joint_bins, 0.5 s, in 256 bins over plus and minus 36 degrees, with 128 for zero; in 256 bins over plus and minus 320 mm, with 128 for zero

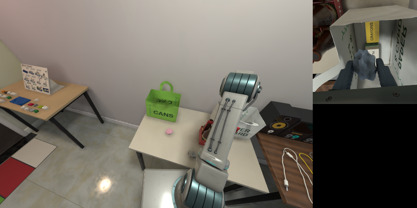R joints 25 44 -17 77 0 56 69, 543 -394 954, -7 -20 -98, 96 -28 -1, 40. Torso joints 512. Base. Head 1 44. Camera 6 151 1528, 72 1 -69, 2 -100 0

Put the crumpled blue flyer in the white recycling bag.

167 173 132 64 136 140 99 84 128 128 128 128 128 128
